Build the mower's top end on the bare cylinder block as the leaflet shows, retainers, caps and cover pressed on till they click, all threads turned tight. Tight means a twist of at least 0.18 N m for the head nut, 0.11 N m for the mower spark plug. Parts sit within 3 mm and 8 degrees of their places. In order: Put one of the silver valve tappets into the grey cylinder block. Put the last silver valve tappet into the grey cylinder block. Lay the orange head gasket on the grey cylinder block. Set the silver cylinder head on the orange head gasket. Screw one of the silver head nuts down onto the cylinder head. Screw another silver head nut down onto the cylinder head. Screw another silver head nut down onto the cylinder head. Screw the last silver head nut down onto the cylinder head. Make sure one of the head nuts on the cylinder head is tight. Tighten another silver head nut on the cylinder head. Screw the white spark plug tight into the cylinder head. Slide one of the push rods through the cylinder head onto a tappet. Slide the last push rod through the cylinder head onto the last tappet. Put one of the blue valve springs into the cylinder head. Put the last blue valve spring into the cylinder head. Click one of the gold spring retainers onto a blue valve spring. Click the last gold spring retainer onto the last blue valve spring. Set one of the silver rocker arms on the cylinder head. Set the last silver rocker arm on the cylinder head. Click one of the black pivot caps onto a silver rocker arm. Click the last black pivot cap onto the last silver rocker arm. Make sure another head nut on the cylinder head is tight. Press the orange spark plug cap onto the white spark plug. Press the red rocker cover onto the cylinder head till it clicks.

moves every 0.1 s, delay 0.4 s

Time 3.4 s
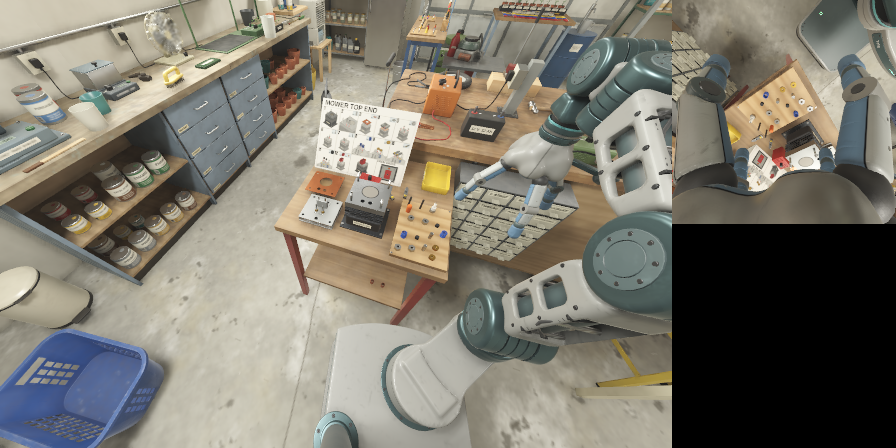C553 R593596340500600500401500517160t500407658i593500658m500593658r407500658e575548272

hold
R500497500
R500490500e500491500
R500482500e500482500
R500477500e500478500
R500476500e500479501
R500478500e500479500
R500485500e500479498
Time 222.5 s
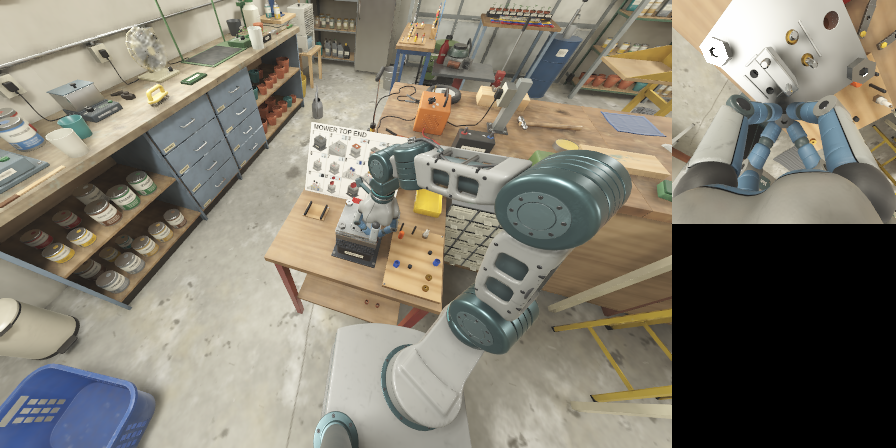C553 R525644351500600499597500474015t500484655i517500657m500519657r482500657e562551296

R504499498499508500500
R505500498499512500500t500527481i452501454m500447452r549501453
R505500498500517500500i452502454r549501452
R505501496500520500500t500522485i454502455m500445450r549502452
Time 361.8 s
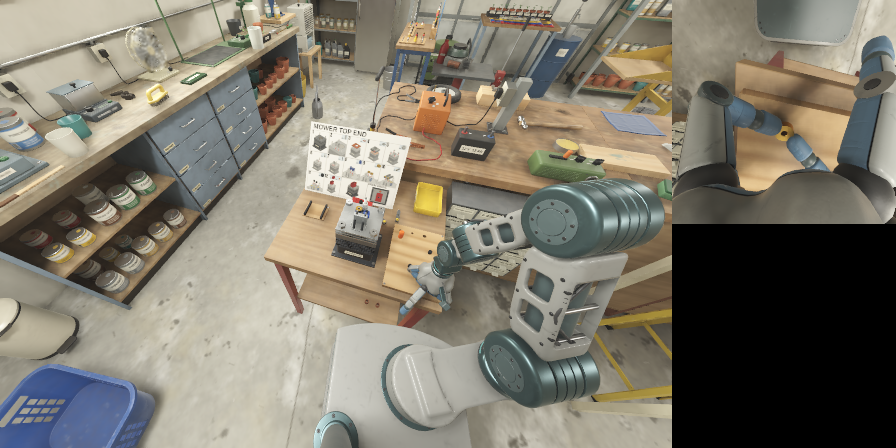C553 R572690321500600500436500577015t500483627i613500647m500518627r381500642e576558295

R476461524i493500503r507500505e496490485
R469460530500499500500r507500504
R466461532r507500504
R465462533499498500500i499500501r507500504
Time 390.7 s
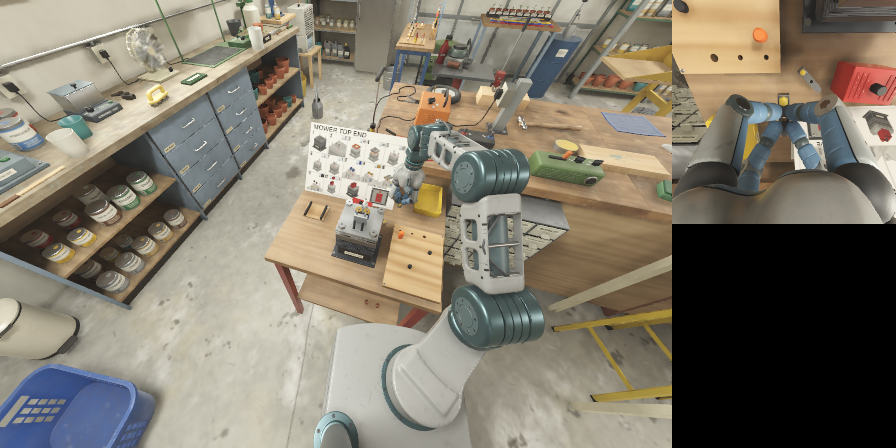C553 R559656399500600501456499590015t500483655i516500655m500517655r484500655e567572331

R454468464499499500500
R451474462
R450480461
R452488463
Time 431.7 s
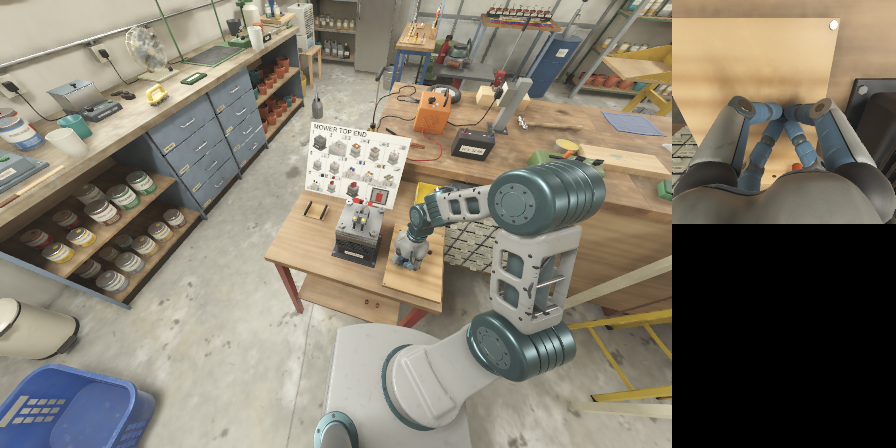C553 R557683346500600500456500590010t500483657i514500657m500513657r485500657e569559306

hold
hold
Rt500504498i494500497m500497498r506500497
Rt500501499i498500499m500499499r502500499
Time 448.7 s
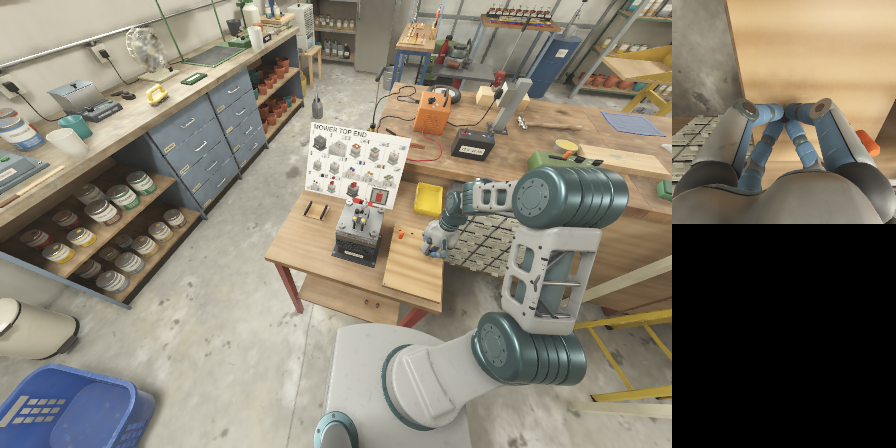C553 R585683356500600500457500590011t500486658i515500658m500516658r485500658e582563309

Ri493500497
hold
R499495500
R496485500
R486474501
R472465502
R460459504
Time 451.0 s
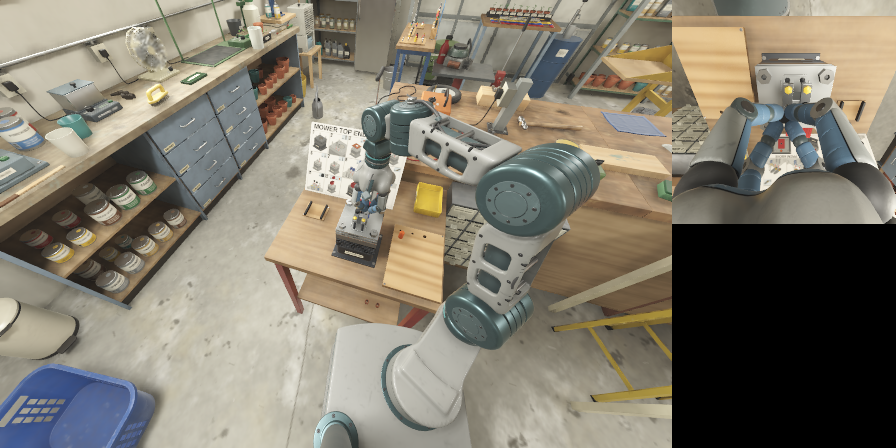C553 R520627363501600500455500590010t500486657i514500657m500515657r486500657e558552302

R500501500
R500503500
R500505500
R500505500
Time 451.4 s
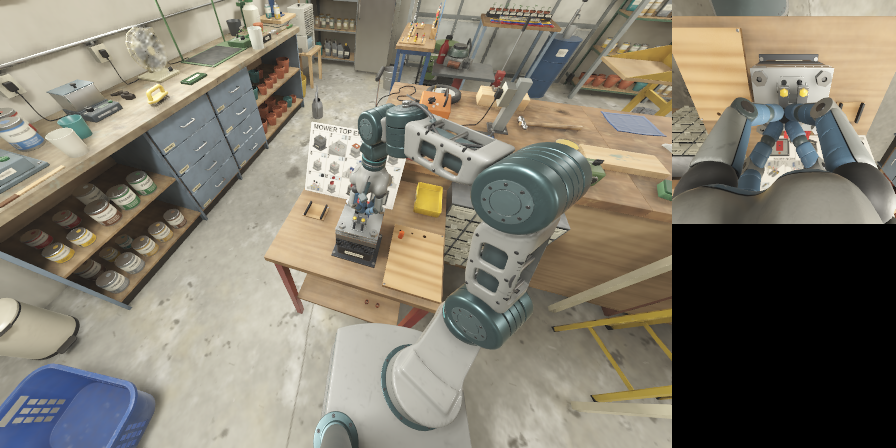C553 R519628363500600500455500589010t500486657i514500657m500515657r486500657e557552303

R500505500
R500505500
R500505500i492500496m500494497r506500497
R500505500
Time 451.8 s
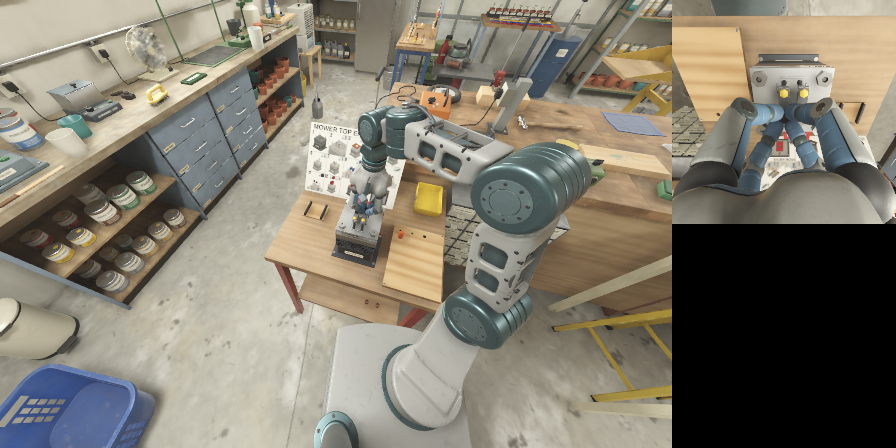C553 R519630363500600500455500589010t500486657i514500657m500515657r486500657e557552303

hold
hold
Rt500503499i494500497m500495498r505500498
Rt500501499i498500499m500498499r502500499
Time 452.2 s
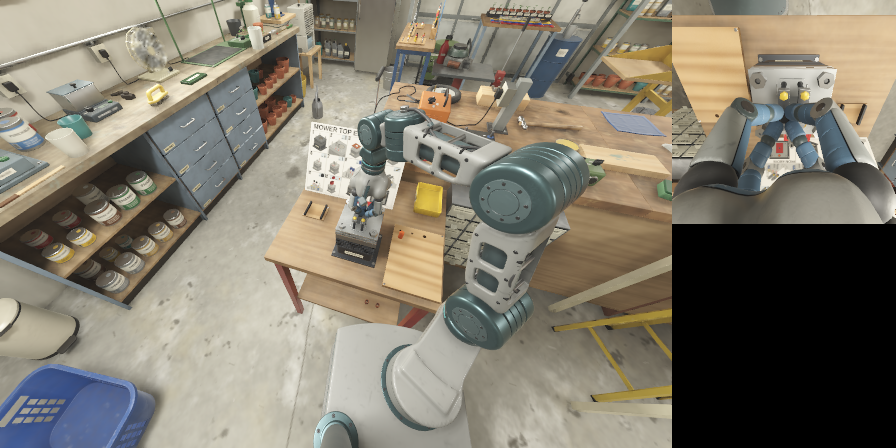C553 R519632363500600500455500589010t500486657i514500657m500515657r486500657e557552303

Rt500499500i501500500m500501500r499500500
Rt500497500i503500500m500503500r497500500
Rt500495500i505500500m500505500r495500500
Rt500492500i508500500m500508500r492500500
Rt500494500i506500500m500505500r495500500
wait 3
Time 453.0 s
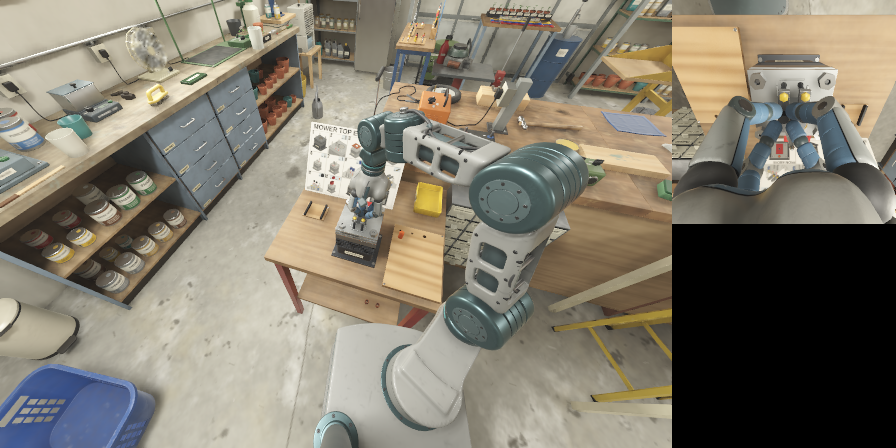C553 R519633363500600500455500589016t500483657i517500657m500518657r482500657e557552303

hold
hold
R500499500
hold
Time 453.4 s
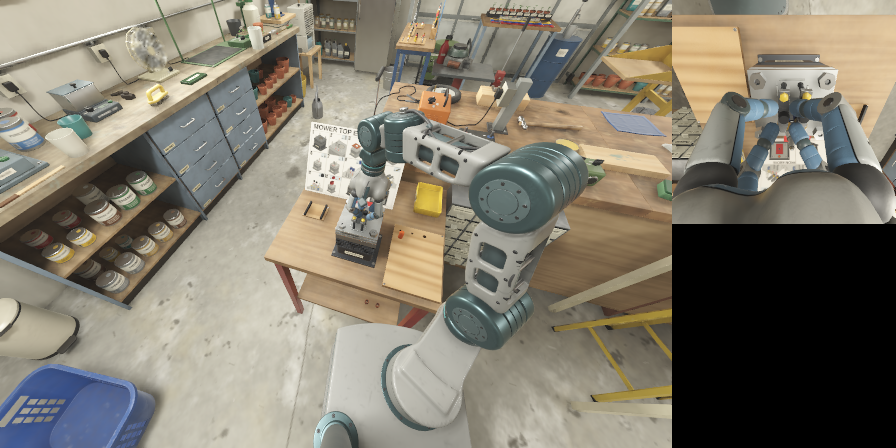C553 R519633363500600500455500589027t500477657i523500657m500523657r478500657e557552303

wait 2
R500497500
R500494500t500501500
R500492500t500507497i489500495m500489495r511500495
R501493500t500503500i497500500m500498500r502500500
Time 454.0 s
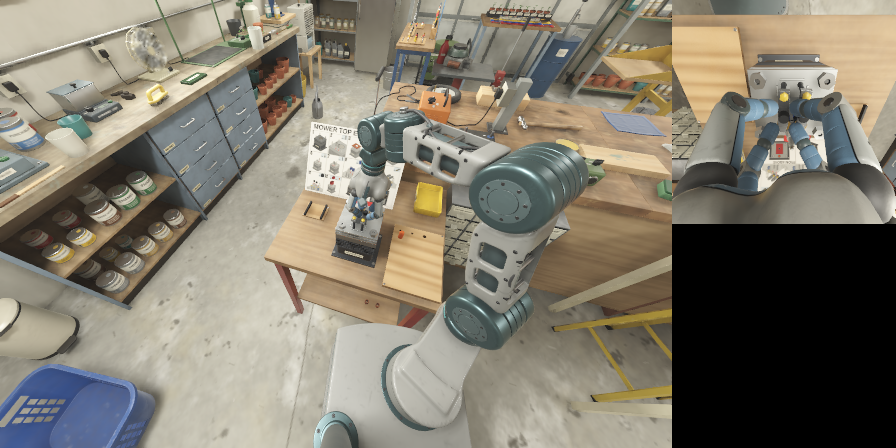C553 R519632363500600500455500589027t500477657i523500657m500523657r478500657e557552303

R500496500t500509496i485500493m500485493r514500493
Rt500498502i503500503m500503503r496500503
Rt500506498i491500496m500491496r509500496
Rt500499503i503500504m500503504r497500504
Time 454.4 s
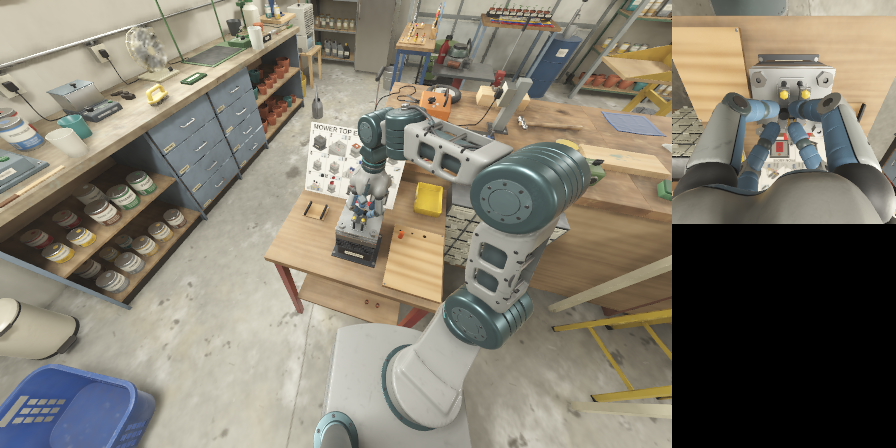C553 R519630363500600500455500589019t500480656i519500655m500518655r482500655e557552303

Rt500502502i500500503m500500503r499500503
Rt500501502i501500503r498500503
Rt500504500i497500501m500497501r502500501
Rt500505500i495500500m500495500r504500500
Rt500505500i495500500m500494500r505500500
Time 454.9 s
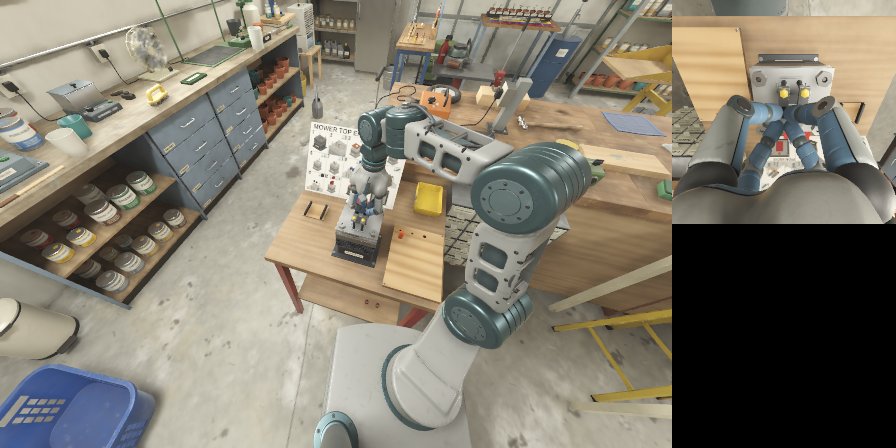C553 R519629363500600500455500589009t500485655i512500654m500512654r487500654e557552303

Rt500505500i495500500m500494500r505500500
Rt500506499i494500499m500494499r505500500
Rt500506499i494500499r506500499
Rt500506497i491500496m500491496r508500496
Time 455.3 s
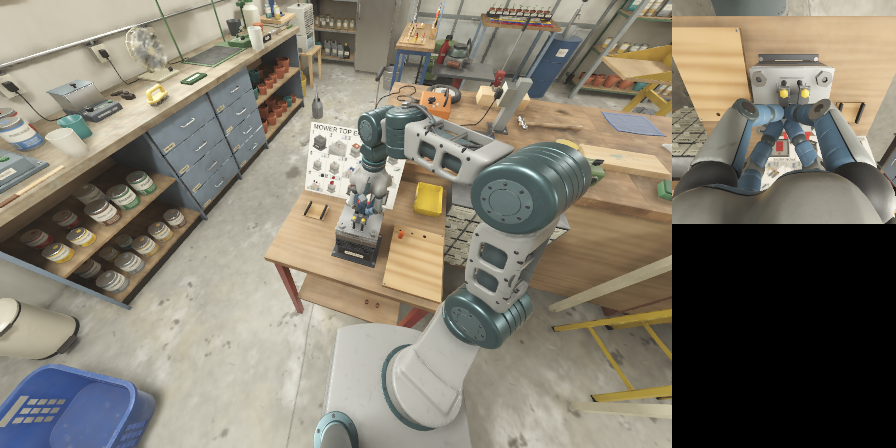C553 R519629363500600500455500589006t500487658i512500658m500513658r486500657e557552303

Rt500507497i490500496m500490496r508500496
Ri490500495m500490495r508500496
hold
Ri491500495
R500502500
R500504500
R500505500t500506496
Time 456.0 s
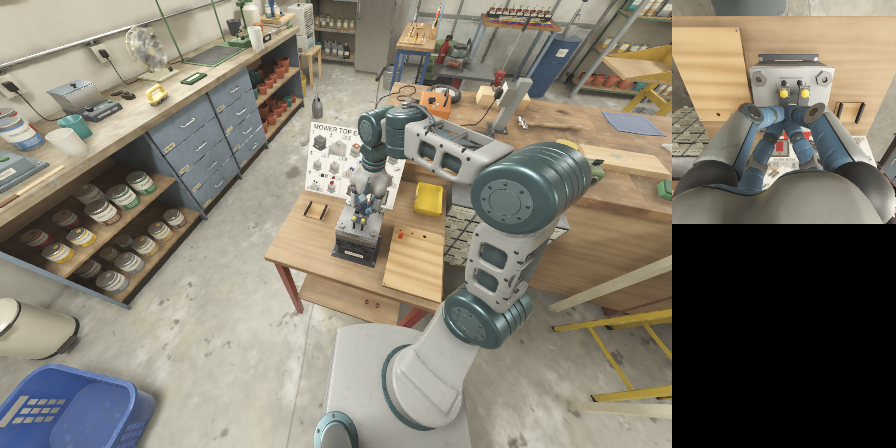C553 R519629363500600500455500589001t500490659i511500660m500510659r489500659e557552303

R500506500t500508495i488500493m500488493r511500494
R501508500i488500494m500488494
R501509500t500508496
R501510500i488500494m500488494
R500510500
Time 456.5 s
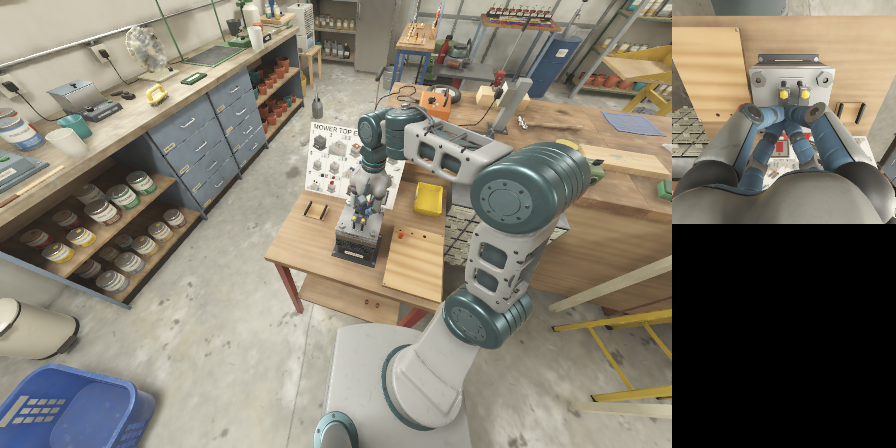C553 R519630363500600500455500589001t500490659i511500659m500510659r489500659e557552303

hold
hold
hold
R500505500
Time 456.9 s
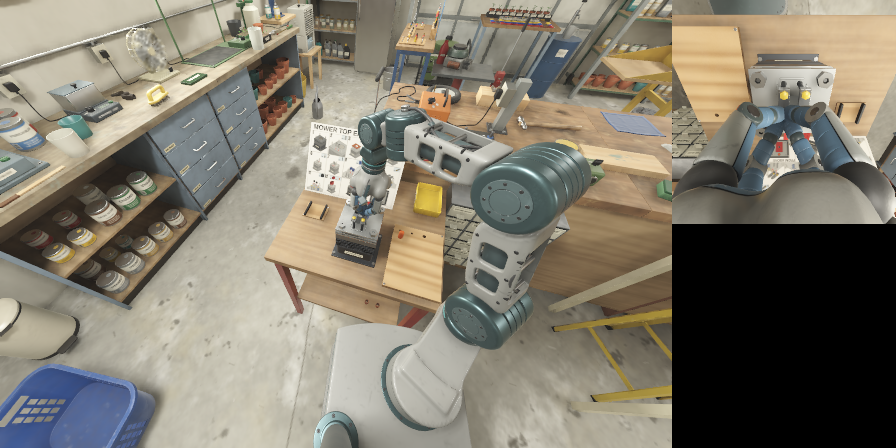C553 R519631363500600501455499589001t500490658i511500659m500510659r489500658e557552303

R501501500
R501497500
R500494500
R500494500t500509496i487500494m500487494r511500495
Ri486500493m500486493r512500494
Rt500510495i485500492m500485492r514500493
Rt500511494i484500491m500484491r515500492
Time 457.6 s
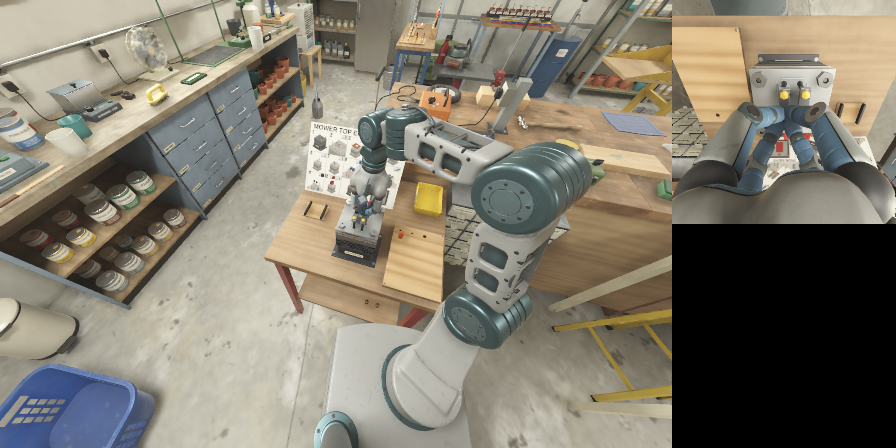C553 R519630363500600500455500589001t500490658i511500659m500510659r489500658e557552303

R500499500500501500500i483500491m500483491
R498493500500506500500t500508496i488500493m500488493r511500494
R495487499500513500500t500501498i496500496m500497496r503500497
R486489497500525500500t500494499i505500498m500506498r496500499
R477494495500536500500t500496499i503500499m500504499r497500499
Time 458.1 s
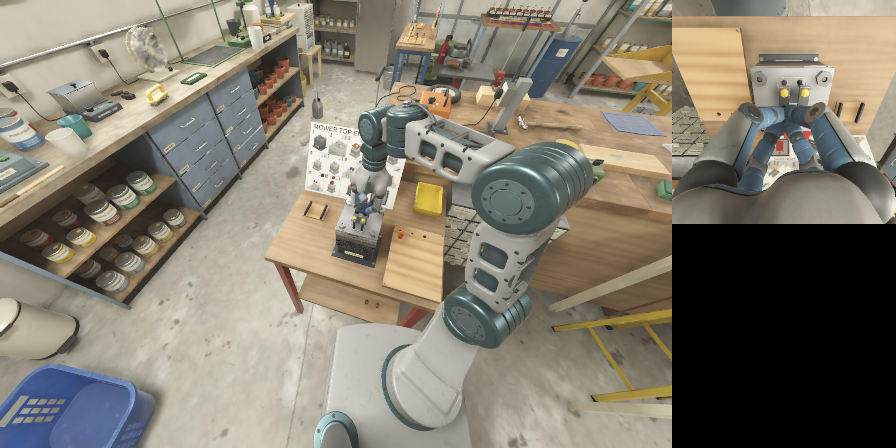C553 R519629363500600500455500590000t500491658i510500659m500510659r489500658e557552303

R471501495500543500500t500492500i507500500m500507500r493500500
R471507494500546500500i506500500m500506500
R474514495500544500500t500494500i507500500m500507500r493500500
R478517496500538501500t500496500
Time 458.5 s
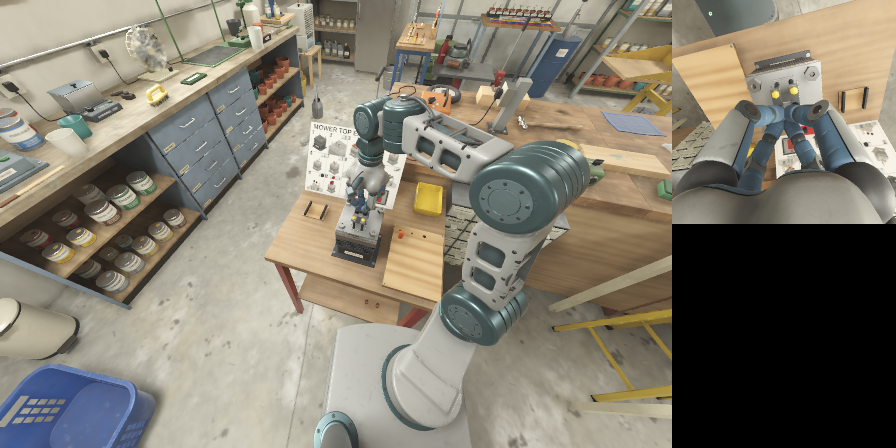C553 R515624362500600500482500598006t500487658i513500658m500513658r487500658e556551303

R487518497500526501500t500495500i506500500m500506500r494500500
R495517498500515500500i504500500r496500500
R500517499
R500517500
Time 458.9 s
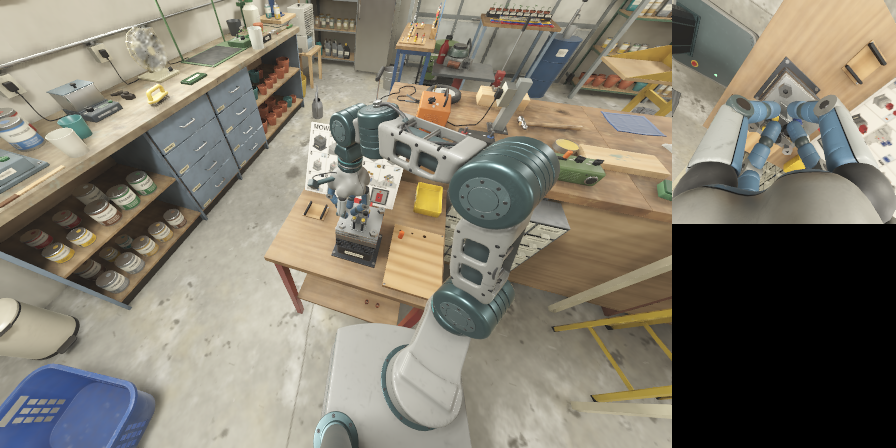C553 R503628360501600500544500590021t500480658i520500658m500520658r480500658e550552305

R500516500500500501500
R501515500
R501513500500499500500
R500511500500497500500
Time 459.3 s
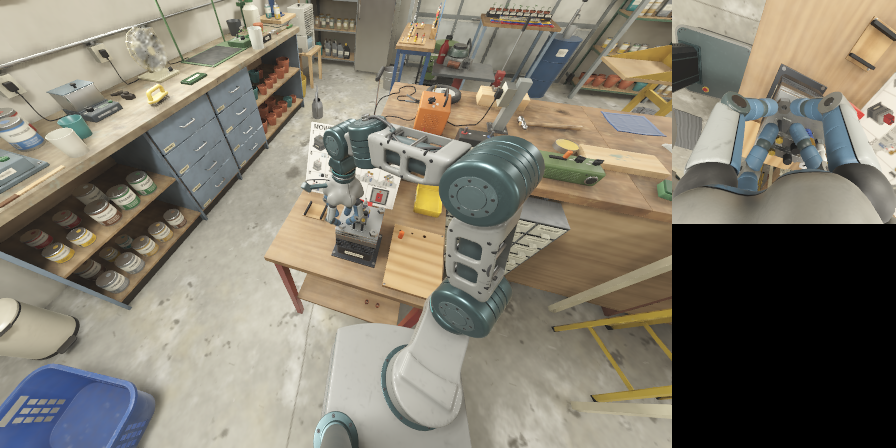C553 R501636359501600500561500579029t500476658i524500658m500524658r476500658e547553307

R500508500500495500500
R500505500501495500500e501504500
hold
R500500500500499500500
